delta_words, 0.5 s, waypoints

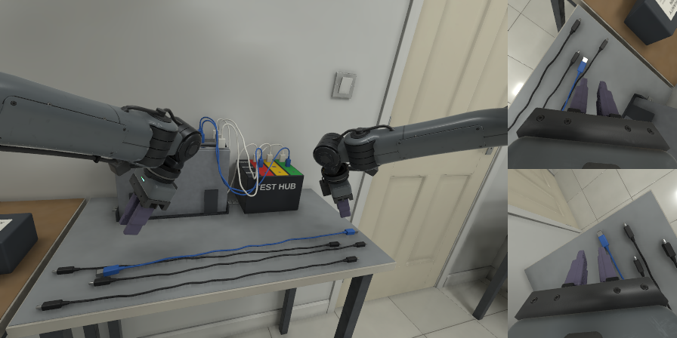R 296 331 628, 43 88 21, -1 24 -97, 24. L -228 309 437, -45 88 -14, -63 -20 75, 21. Base. Camera 405, 3 35 94, 100 -10 0

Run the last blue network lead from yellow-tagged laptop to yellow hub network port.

R right 25 down 30 near 15 tipnear 10 ccw 17 tipright 22 L left 20 down 45 near 37 tipnear 20 cw 12 tipleft 10 B500500500
